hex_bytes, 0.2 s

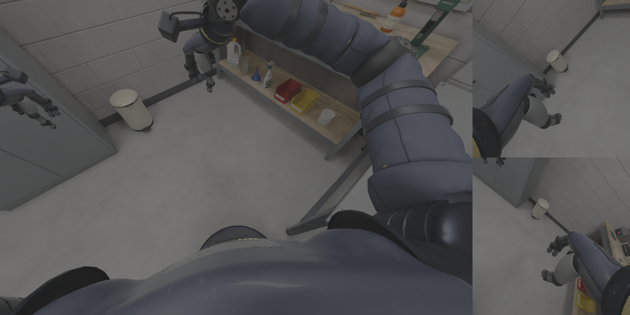R -90 265 398, 0 100 1, -68 -1 74, 39, tips 15 19 124, 24 74 125, 6 73 125, -10 40 66, -21 40 59. L -596 374 371, 1 100 0, 44 0 -90, 45, tips 15 -17 124, 23 -76 125, 6 -77 126, -10 -40 66, -22 -39 59. Base. Camera 1356, 0 86 51, 100 0 0

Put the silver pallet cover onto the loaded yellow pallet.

80080080080080080096D800800800800800800800800800800800800800800800800800800800800800891800800800800800800800800800800800800800800800B597D76AB
